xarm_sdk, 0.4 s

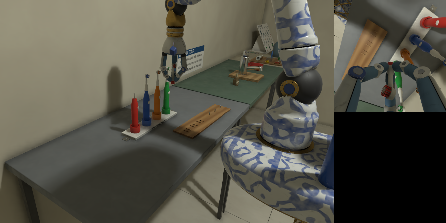R 476 -47 1009, 0 -1 -100, 100 -6 0, 8, tips 0 -12 146, 11 6 146, -10 6 146. Base. Camera 40 739 1274, 46 -79 -41, -86 -51 4
arm.set_servo_cartesian([475.8, -46.6, 1009.2, -180.0, 0.5, 86.6])
arm.set_gripper_position(47)
arm.move_thumb(0.0, -11.8, 145.9)
arm.move_index(10.7, 6.2, 146.3)
arm.move_middle(-10.0, 5.8, 145.8)
base.move(0.0, 0.0, 0.0)

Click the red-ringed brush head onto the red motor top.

arm.set_servo_cartesian([513.9, 40.6, 1039.3, -180.3, -0.1, 87.3])
arm.set_gripper_position(0)
arm.move_thumb(0.0, -4.7, 142.7)
arm.move_index(0.6, 0.2, 140.2)
arm.move_middle(-0.1, 1.7, 140.9)
